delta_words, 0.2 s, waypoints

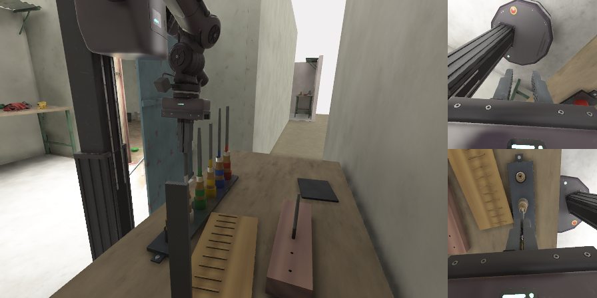R -94 154 537, -3 99 -10, -94 0 34, 3. L -190 223 1014, -20 96 -22, 98 21 5, 30. Base. Camera 379, 1 28 96, 100 -2 0

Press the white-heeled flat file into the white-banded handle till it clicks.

R down 9 close 3 L right 0 B500500500
